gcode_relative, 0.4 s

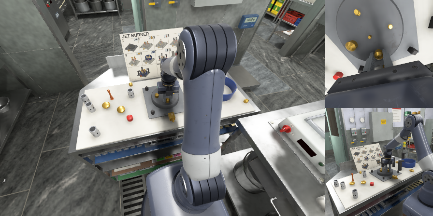R 504 -17 68, 0 0 -100, -14 -99 0, 24. Base. Head -14 52. Camera 14 135 647, 60 -15 -79, -24 -97 0

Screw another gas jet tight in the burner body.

G91 G1 X0.0 Y0.0 Z0.0 A0.2 B0.3 C-42.7 S0.0
